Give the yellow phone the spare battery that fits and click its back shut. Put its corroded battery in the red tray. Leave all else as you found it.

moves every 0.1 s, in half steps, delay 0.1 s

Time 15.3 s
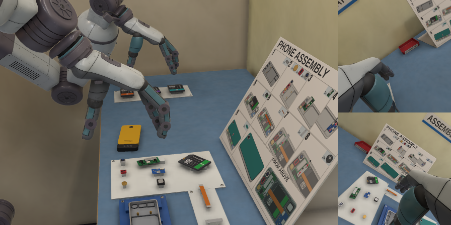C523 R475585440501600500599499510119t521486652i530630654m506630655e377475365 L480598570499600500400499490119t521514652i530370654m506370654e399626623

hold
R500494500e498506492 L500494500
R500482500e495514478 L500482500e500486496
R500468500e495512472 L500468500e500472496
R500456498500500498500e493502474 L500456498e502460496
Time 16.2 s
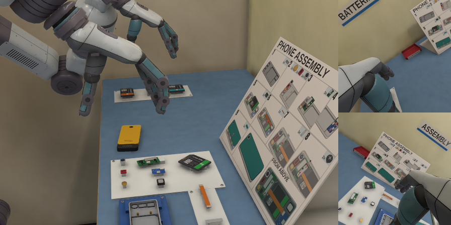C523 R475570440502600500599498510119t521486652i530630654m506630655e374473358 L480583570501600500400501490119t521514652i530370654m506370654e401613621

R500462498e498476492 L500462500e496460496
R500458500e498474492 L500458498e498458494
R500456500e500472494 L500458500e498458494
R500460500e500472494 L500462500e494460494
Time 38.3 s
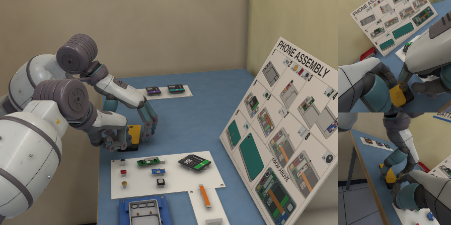C523 R459624480501599511566491574000t544596617i540636649m508550580e396608356 L467622505499600500400499501067t521486653i530398654m506398655e352626545

hold
Ri495465507 L502504498
hold
L502504500
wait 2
L504510502
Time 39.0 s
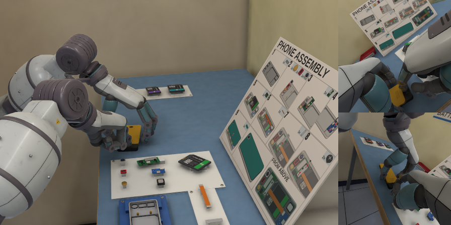C523 R459624480501599511566492574000t544596617i540636650m508550580e395608355 L467622504499600500400499501067t521486653i530399654m506398655e352626545

L504518504
L504522506
L504522506
hold
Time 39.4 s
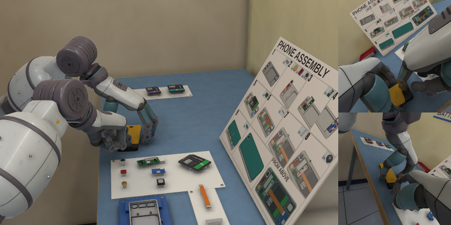C523 R459624480501599510566492574000t544596617i540637649m508550580e396608356 L467624505500600500400500501067t522486653i530399654m506399654e351626545

hold
L502522504t500498500i500502500m499501500
Lt500495500i500505500m500505500
Ri496463506
Lt500494500
Li500505500m500505500
hold
Lt499499500m500505500
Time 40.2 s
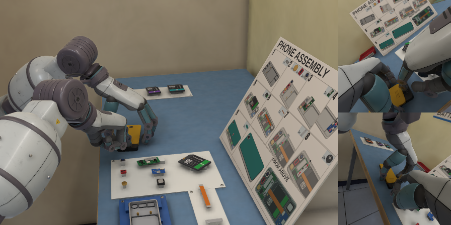C523 R459624480501599511566492574000t544596617i540636649m508550580e396608356 L467624505500600499400500501065t522486653i530400654m506402654e351626545

Lm500504500
Lm500505500
Li499500500
Lm500505500
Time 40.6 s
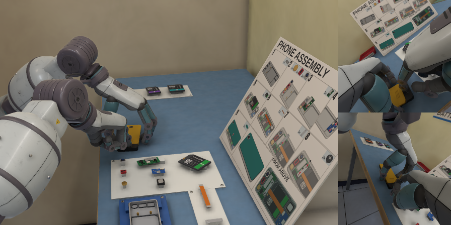C523 R459624480501599511566491574000t544596617i540636649m508550580e396608356 L467624505500600499400500501063t522487653i530400654m506407654e351626545

Lm500504500
Lm500505500
hold
hold
Ri496463506
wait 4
Lt499498500m499500500
Lt500487500i500507500m500504499
Lt501476498i500514499m500507499
Ri495463507 Lt501467495i500520497m500510497
hold
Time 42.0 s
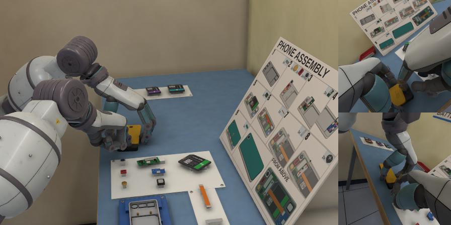C523 R459624480501599511567492574000t544596617i540636649m508550580e396608356 L467624505500600500400500501055t522481653i530405654m506408654e351626545

Lt501470494i499516497m500514497
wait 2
Lt502470494
hold
L502518504
L502514504
Ri495462506 L502510502
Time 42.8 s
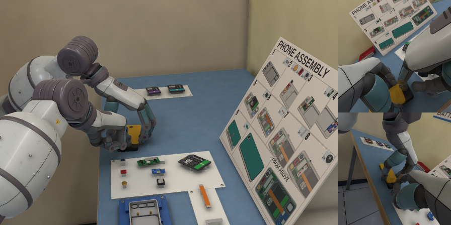C523 R459624480501599511566492574000t544596617i540637650m508550580e396608356 L467624505499600500400499501050t522480653i529409654m505409654e351626545

L502508502
hold
Ri496463506
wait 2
L502504504
L502502502
hold
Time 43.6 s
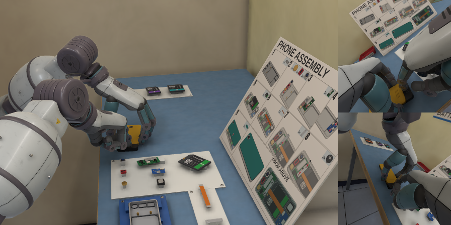C523 R459624480501599511566491574000t544596617i540636650m508550580e396608356 L467623505499600500400499501050t522479653i529409654m505409655e351626545

hold
Ri495464506 L504502502
L504500502
hold
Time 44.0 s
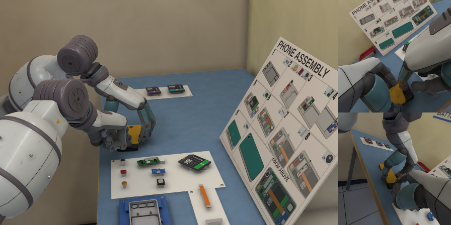C523 R459624480501599511566491574000t544596617i540636650m508550580e396608356 L467623505499600500400499501049t522479653i529409654m505409655e352626545

L502500502
hold
hold
L504504502t501480495i500509498m501512497
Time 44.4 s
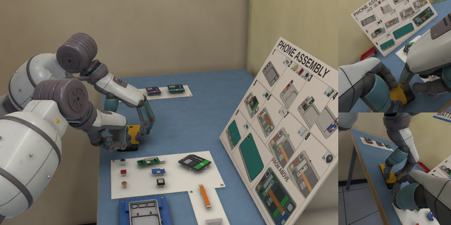C523 R459624480501599511566492574000t544596617i540636650m508550580e396608356 L467621505500600500400500501036t522470652i529416653m506412654e352626545

L504494502t500488498i500503500m500506499
L504486500t499503500i501492501m500495500
L502482500t499514501i501484502m500489500
L502490500t499517501i501482501m500488500
